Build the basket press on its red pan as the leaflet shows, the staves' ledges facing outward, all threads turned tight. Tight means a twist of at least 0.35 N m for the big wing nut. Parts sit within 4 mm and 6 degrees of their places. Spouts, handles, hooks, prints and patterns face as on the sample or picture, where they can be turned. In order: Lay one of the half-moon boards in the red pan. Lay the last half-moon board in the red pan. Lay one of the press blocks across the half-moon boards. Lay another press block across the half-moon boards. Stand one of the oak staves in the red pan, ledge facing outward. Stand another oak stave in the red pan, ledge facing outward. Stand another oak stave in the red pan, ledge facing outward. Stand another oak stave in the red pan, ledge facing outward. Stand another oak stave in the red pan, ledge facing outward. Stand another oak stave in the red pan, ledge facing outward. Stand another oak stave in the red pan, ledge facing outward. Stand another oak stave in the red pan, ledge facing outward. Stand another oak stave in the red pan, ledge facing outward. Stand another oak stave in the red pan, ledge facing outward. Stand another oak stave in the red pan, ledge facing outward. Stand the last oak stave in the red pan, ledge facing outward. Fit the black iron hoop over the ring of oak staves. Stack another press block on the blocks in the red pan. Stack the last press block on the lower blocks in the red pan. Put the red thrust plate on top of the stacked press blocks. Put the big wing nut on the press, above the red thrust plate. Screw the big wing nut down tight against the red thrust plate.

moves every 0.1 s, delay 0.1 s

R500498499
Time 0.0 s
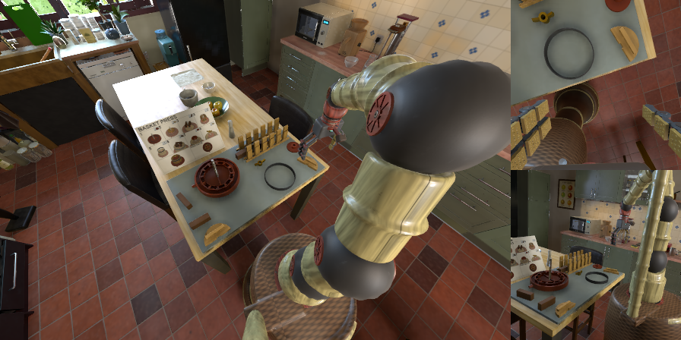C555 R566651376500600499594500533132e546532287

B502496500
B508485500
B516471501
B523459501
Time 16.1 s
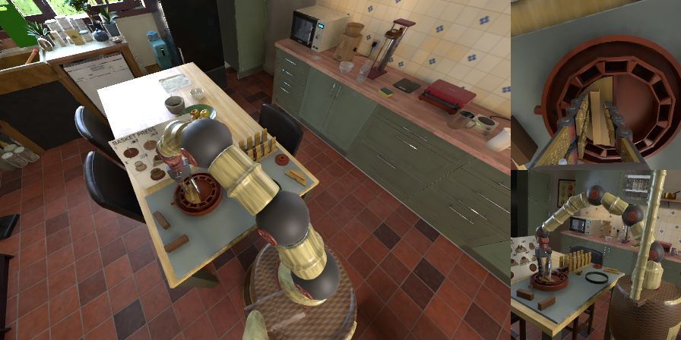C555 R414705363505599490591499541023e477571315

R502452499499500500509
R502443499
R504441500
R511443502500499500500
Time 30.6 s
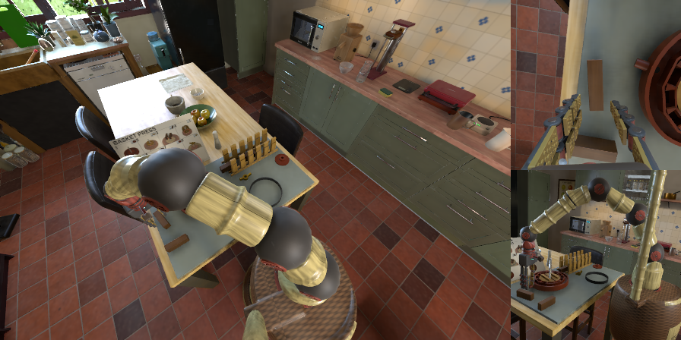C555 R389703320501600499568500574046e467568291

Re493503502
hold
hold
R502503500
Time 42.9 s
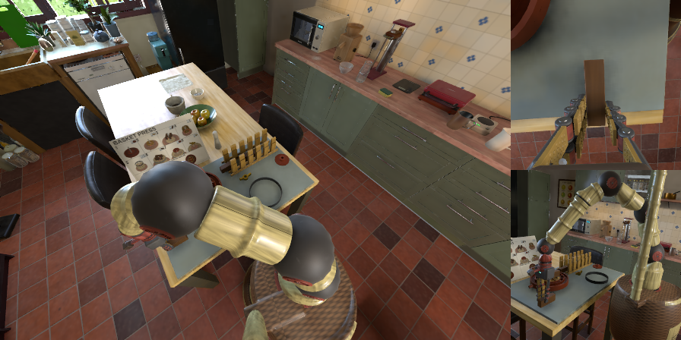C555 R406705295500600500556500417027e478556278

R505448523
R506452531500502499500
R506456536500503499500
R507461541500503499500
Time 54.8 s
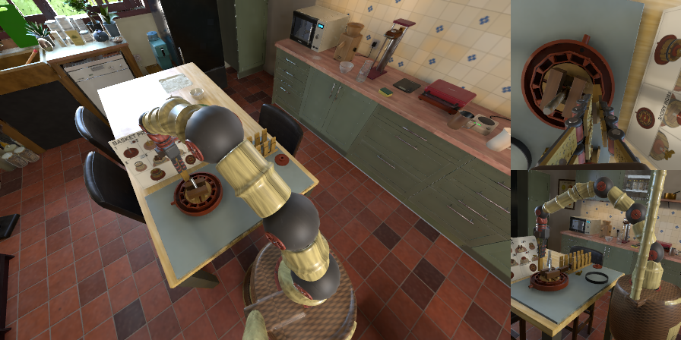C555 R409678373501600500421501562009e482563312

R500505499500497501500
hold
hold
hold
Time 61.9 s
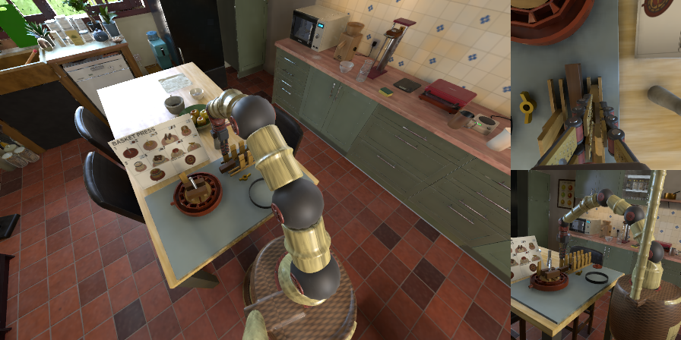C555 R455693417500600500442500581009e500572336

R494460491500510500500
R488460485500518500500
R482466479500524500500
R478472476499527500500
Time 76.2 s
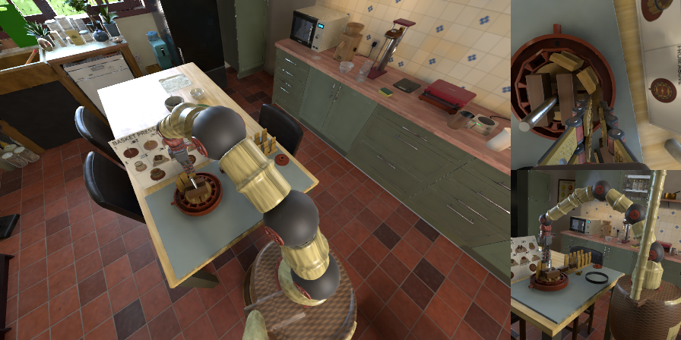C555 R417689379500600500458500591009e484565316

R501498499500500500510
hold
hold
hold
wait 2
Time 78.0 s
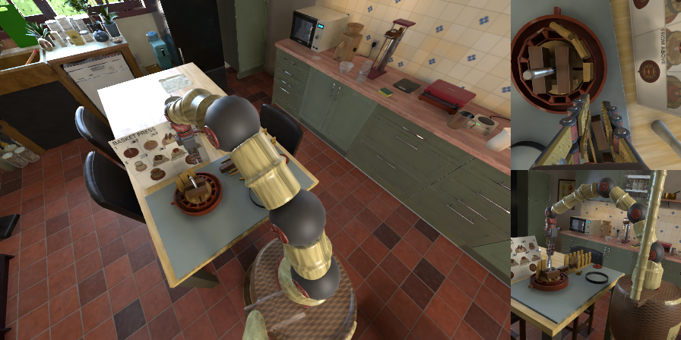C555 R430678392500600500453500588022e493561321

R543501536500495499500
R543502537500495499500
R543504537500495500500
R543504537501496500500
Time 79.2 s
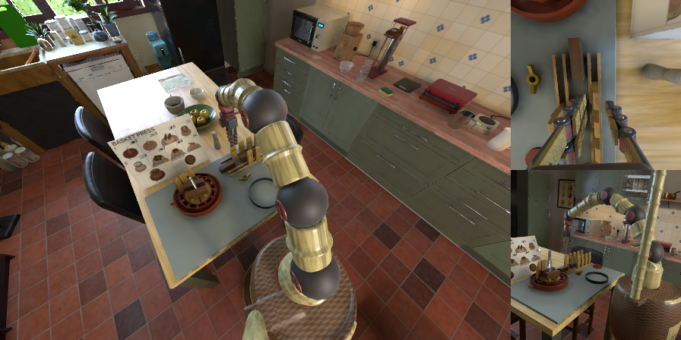C555 R466685425500600499440501580030e506570338

hold
R502505500
R501512500499500500500
R501521500
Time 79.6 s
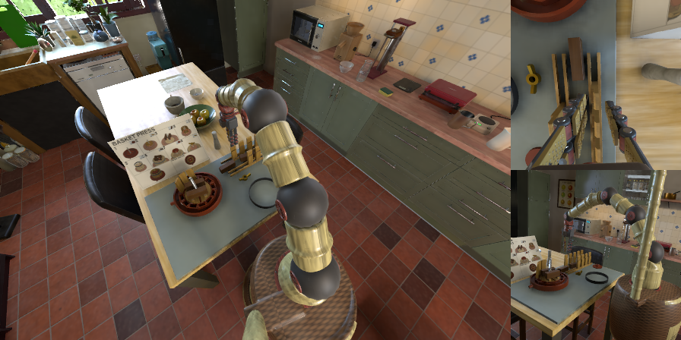C555 R466687426500600499440501580030e506571339

R501523500500500500485
R502521499
R502512499
R502505499
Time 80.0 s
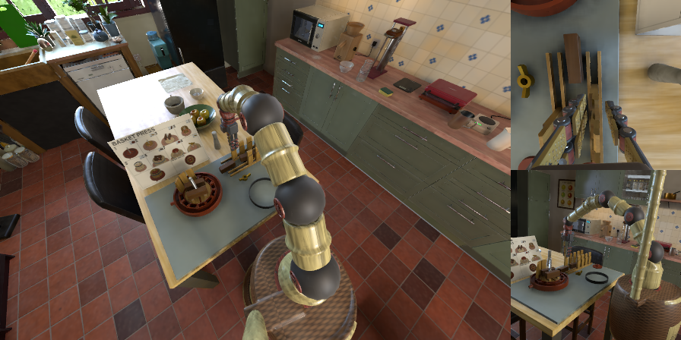C555 R466696426501600499440502580028e505575341

hold
hold
R501498499500500500485
hold
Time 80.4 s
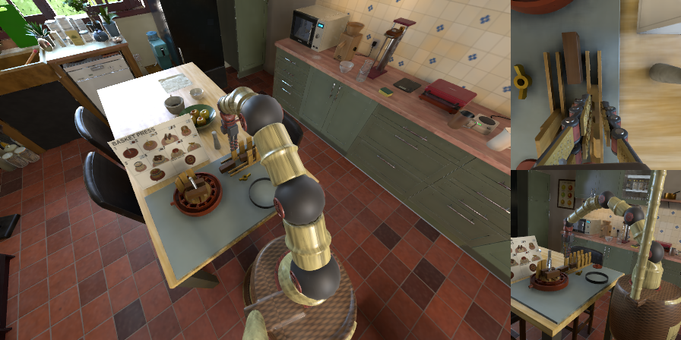C555 R467697426501600499440501580014e505576342

hold
hold
hold
hold
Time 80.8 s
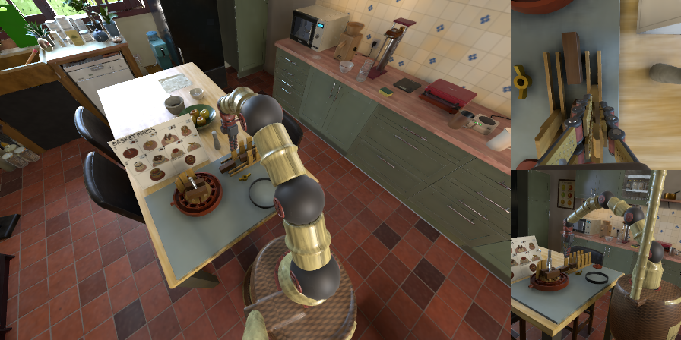C555 R466697426501600499440501580009e505576342

hold
hold
R501490499
R501480498
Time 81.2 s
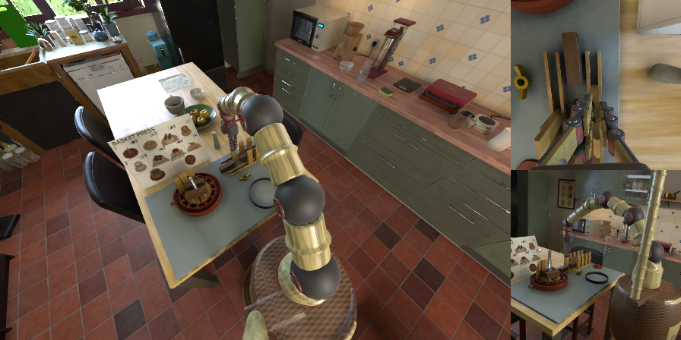C555 R466697426501600499440501580009e505575341

R499465496500502500500
R495456492500506500500
R488452484500511500500
R482455476500516500500
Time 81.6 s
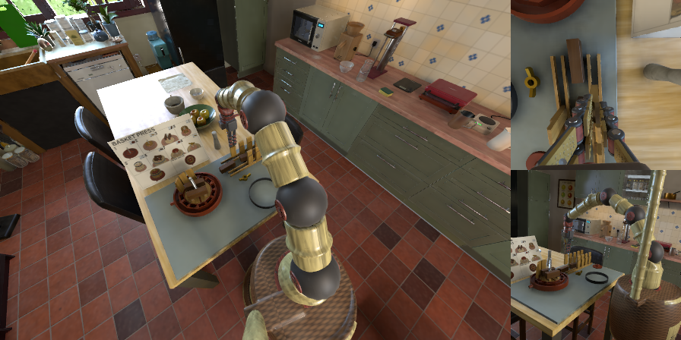C555 R465683423501600499445501584009e505567335

R477461470500519500500
R474466468499522500500
R473471466499523500500
R473473466499524501500
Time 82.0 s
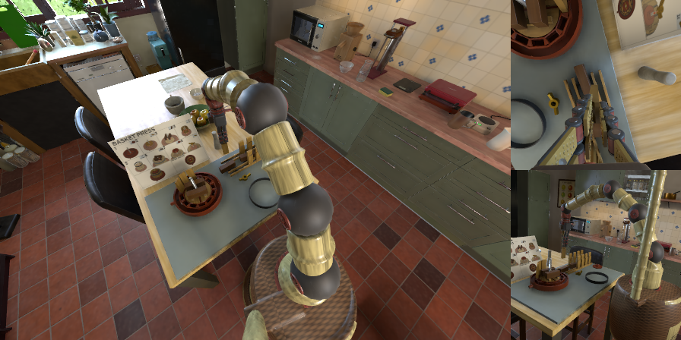C555 R454668412501600500471501596009e503558325

R472476464500525501500
R472477463500525501500
R471479463499525500500
R471480463499525500500
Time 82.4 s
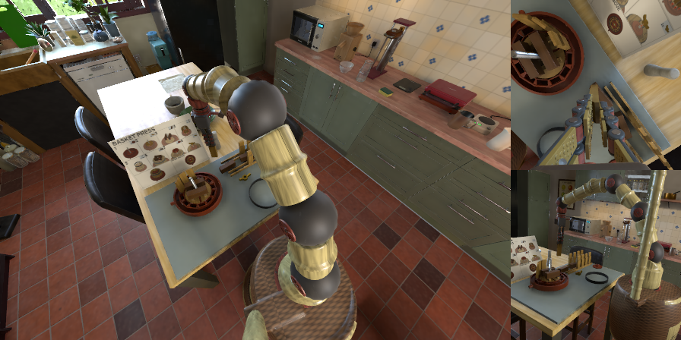C555 R442658397500600500506500600009e501552315

R471481463499526501500
R471481463500526501500
R471482462499526501500
R471484462499526500500
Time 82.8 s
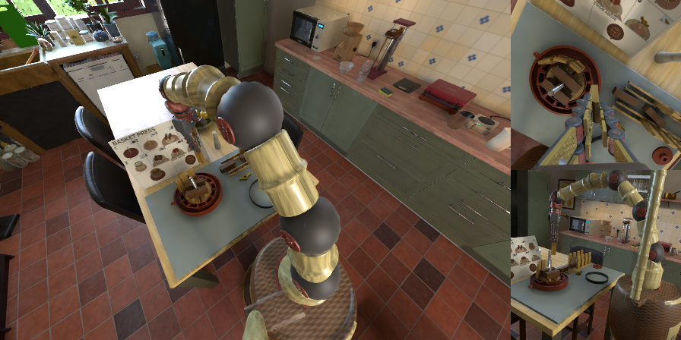C555 R430651382500600500542499591009e498549307

R470487462499526500500
R469491462500526501500
R470499461500527501500
R472508462499526501500
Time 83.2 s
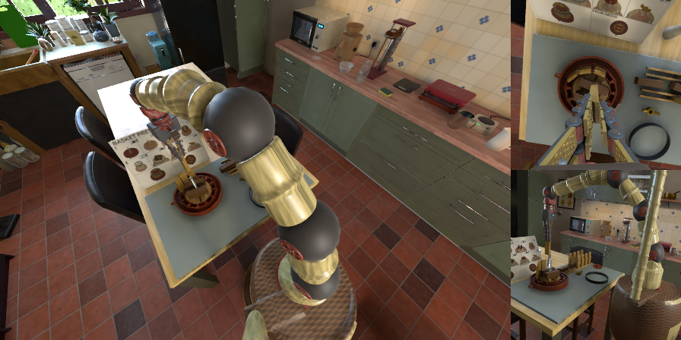C555 R417647366501600500573499569009e494547300

R476521467499522500500
R481533474499518500500
R488545483500512501500
R495551491500506501500
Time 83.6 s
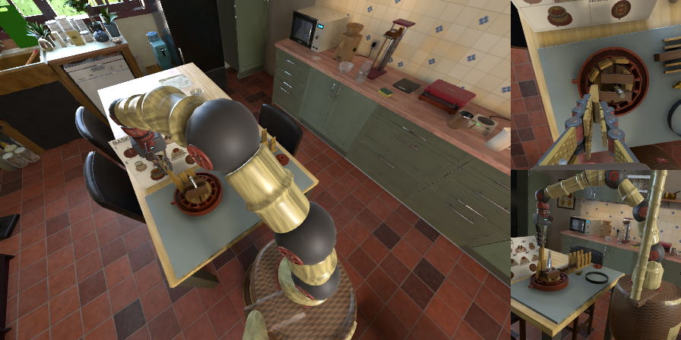C555 R407658354501600500590499544009e488551299

R500548497
R502540499500501501500
R502528499
R503518499
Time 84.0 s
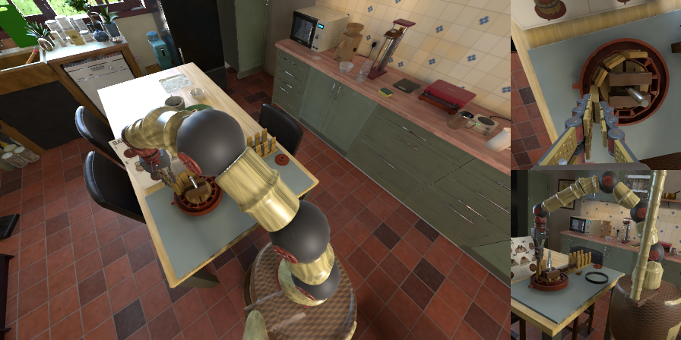C555 R406677352501600500591499541009e483557301

R502506499
R502501499
hold
hold
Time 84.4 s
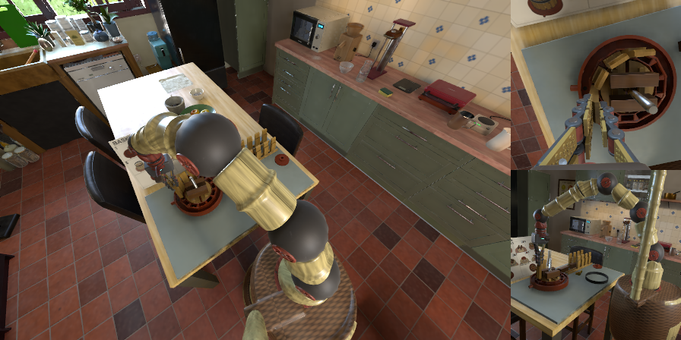C555 R406681352500600500591500541009e482558302

R502502500
R502506500
R502509499
R501509499
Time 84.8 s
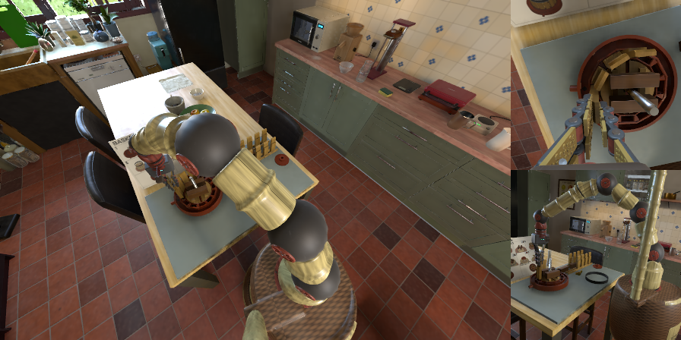C555 R406683353501600500591500541009e481559302

R501509499
R501508499
R502507499
R502506499
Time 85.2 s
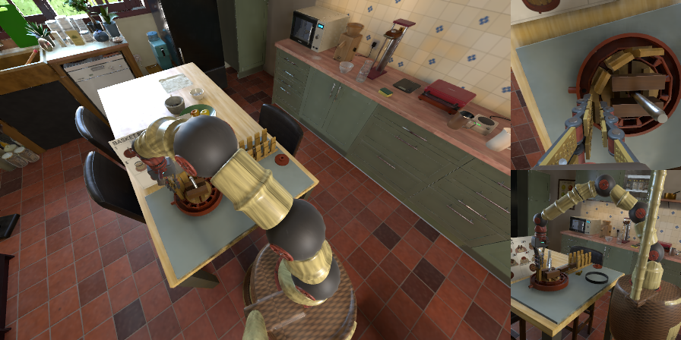C555 R406687353501600500591499541009e480561303

R502503500
Re491502505
hold
R501498499
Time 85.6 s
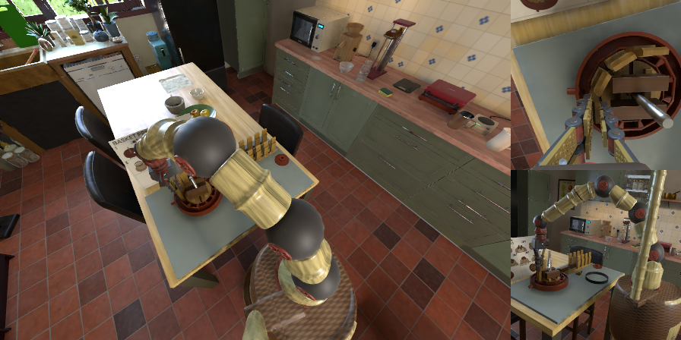C555 R406689353501600500591500541009e479561304

R501498499500500500510
hold
R502498499
hold
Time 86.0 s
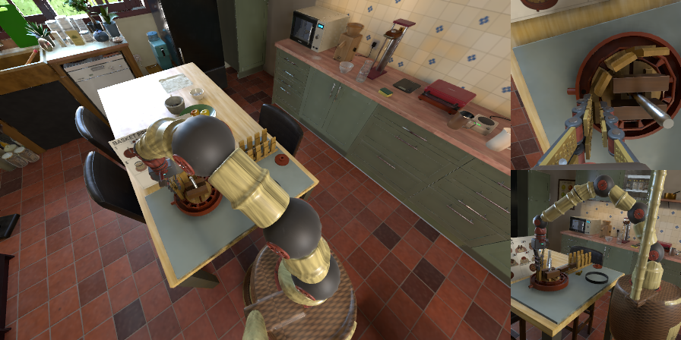C555 R406689353501600500591499541009e479561304

hold
hold
R501497499
R501491499
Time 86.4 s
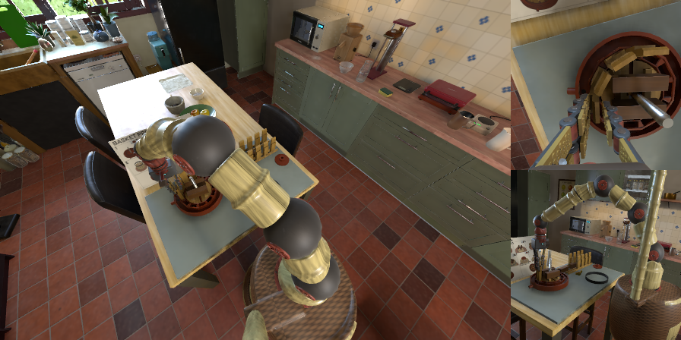C555 R406689353501600500591499541019e479561304

R502482500
R505470502500501500500
R510462505500503500511
R520463513500509500500
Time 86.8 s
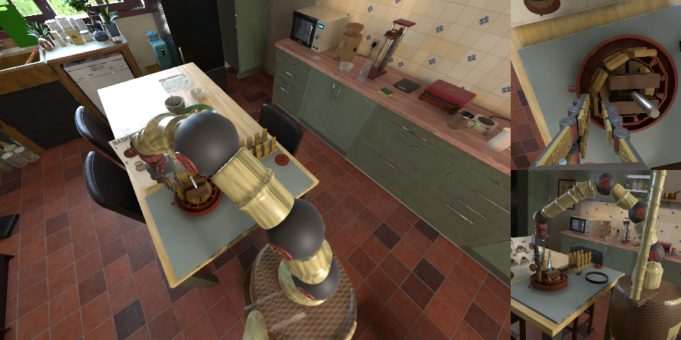C555 R408679354501600500592499539019e484556302

R531470522500514500500
R540480528500517500500
R543487531500519500500
R544493531500520499500
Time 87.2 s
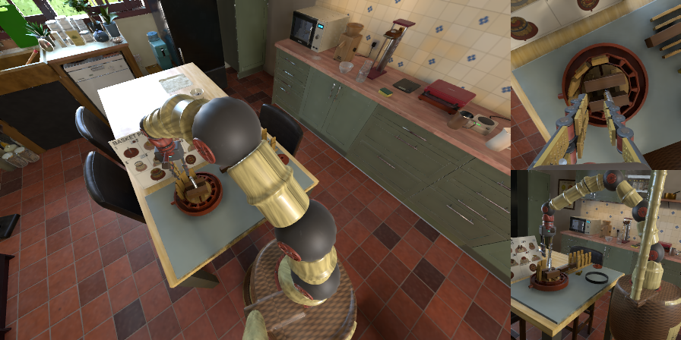C555 R422670365500600500599500517030e493551304

R544496531500520499500
R544498530500519500500
R545500530500519500500
R545501531501520499500
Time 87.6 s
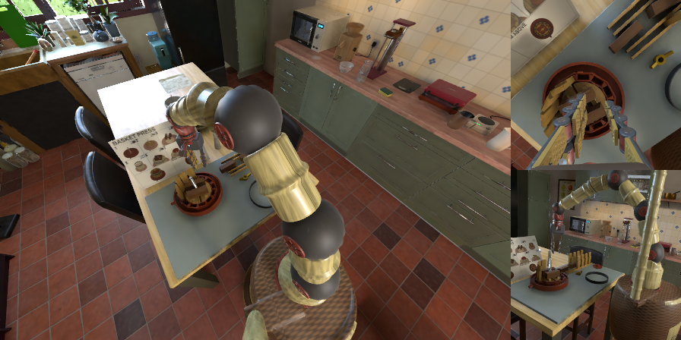C555 R439670378500600499599500489030e501549308

R545502531501520499500
R544503531500519499500
R545503531500519500500
R545504531501520500500
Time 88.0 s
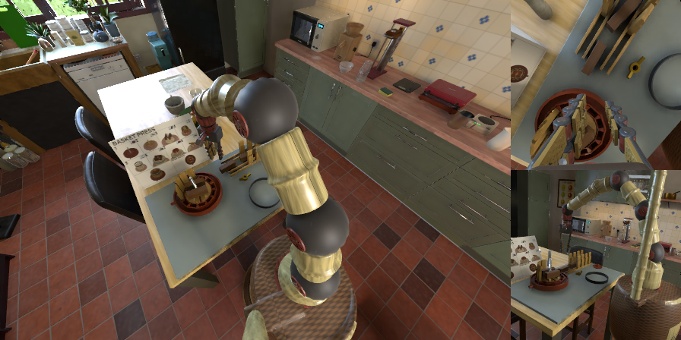C555 R457671391500600499592499461030e507550314

R545504530501520500500
R544506530500519499500
R544507530500519499500
R543510530501519499500
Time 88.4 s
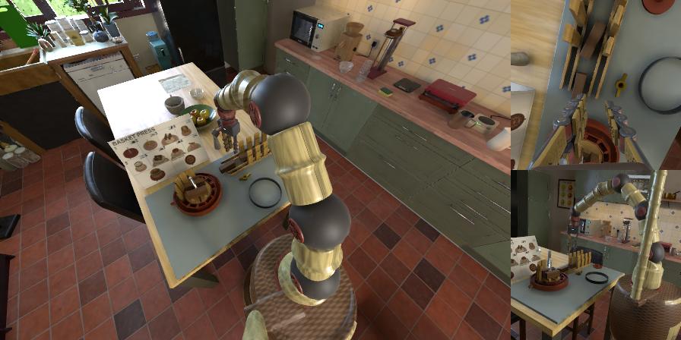C555 R474674404500600498577499437030e513553322

R542511529501518500500
R536515524501516500500
R528517518501512500500
R516517510501507499500
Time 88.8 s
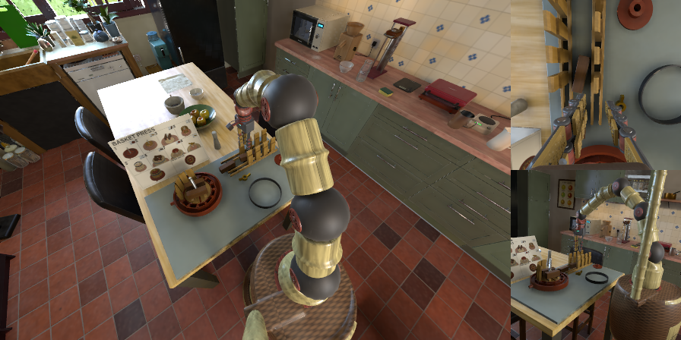C555 R489681414500600499561499421030e518557329

R507512504
R501506499
R500501498500500500500
hold
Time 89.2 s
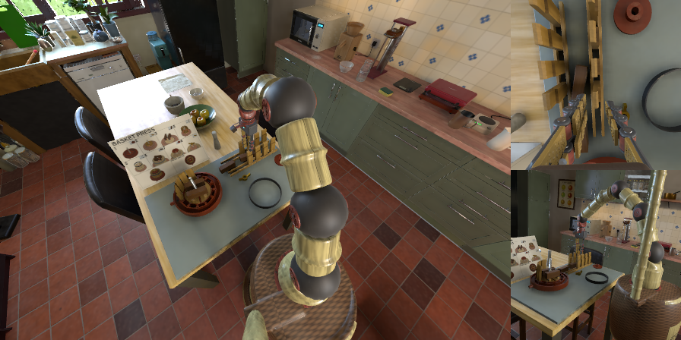C555 R490685415500600499559499419030e518559331

hold
R502504500
R502511500500499500500
R502520499
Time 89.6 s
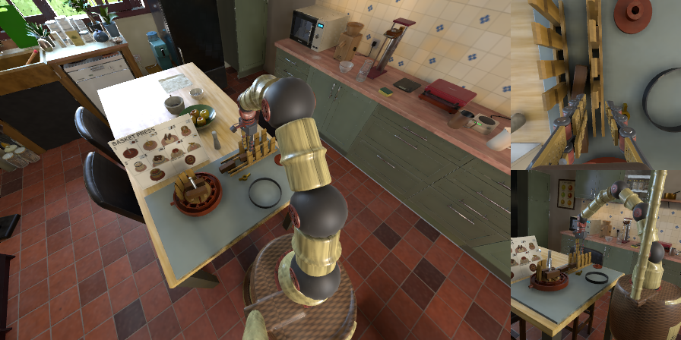C555 R490687416500600499559499419030e518560332

R501524499501500500485
R501521498
R501513499
R501504499
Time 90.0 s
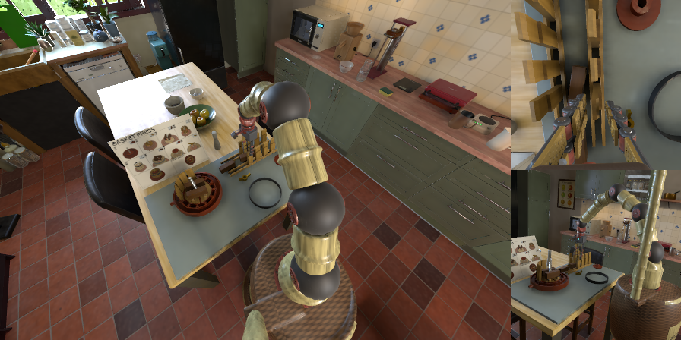C555 R491696415501600499559499419027e517564334

hold
hold
R501499499500500500486
hold
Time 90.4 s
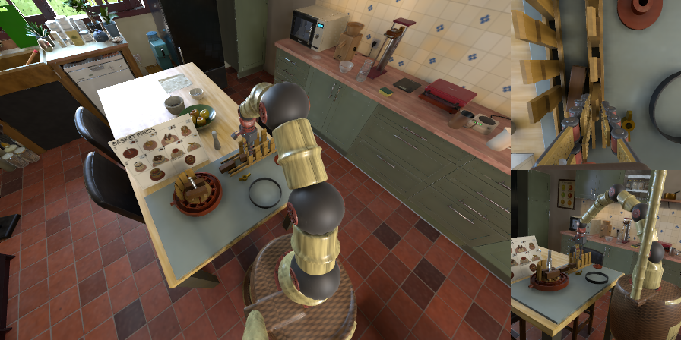C555 R490697416501600500559499419011e517564335

hold
hold
hold
hold
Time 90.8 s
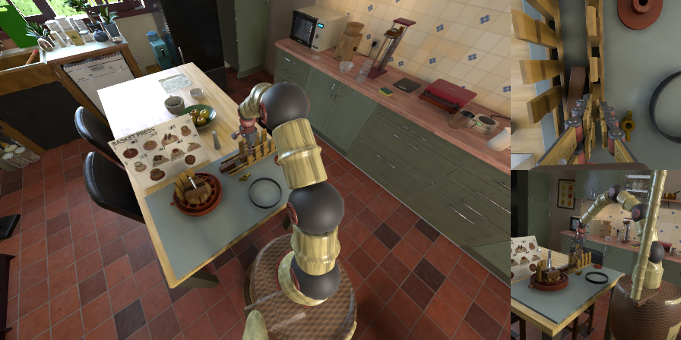C555 R490697416501600499559499419009e517564335

hold
hold
R501490499
R501482499500499500500
